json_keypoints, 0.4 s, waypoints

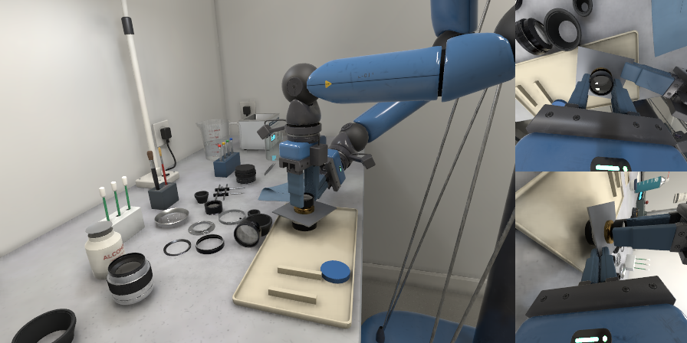R 402 -81 42, 69 58 -44, 34 28 90, 7. L 421 -28 71, 0 0 -100, -75 -66 0, 41. Base. Camera 544 517 330, -5 -94 -33, -99 8 -7
{"right": {"points": [319.2, -149.6, 95.1, 397.3, -84.5, 29.9, 406.4, -76.8, 54.2]}, "left": {"points": [421.0, -28.1, 191.4, 398.7, -48.1, 71.3, 444.0, -8.0, 71.5]}, "base": [0.0, 0.0, 0.000]}

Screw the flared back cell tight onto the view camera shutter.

{"right": {"points": [318.6, -149.9, 95.4, 397.4, -84.5, 32.0, 404.3, -78.6, 49.9]}, "left": {"points": [421.1, -27.9, 189.4, 396.5, -29.6, 69.4, 446.1, -26.6, 69.5]}, "base": [0.6, -0.1, 0.000]}
